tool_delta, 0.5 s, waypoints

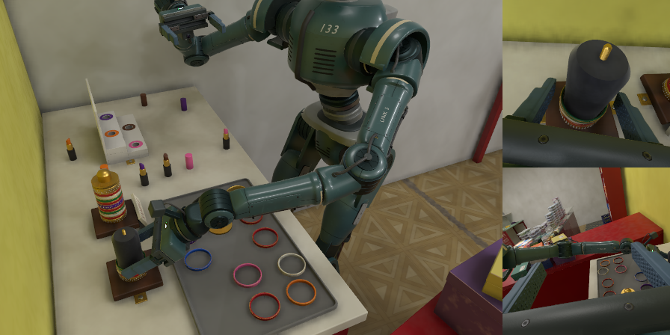R -124 321 982, 48 7 -88, -88 8 -47, 110. L -240 641 578, -84 53 -9, -11 -1 99, 75. Base. Camera 703, 0 59 81, 100 0 0

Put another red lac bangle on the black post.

R500500500 L426456370514498492500
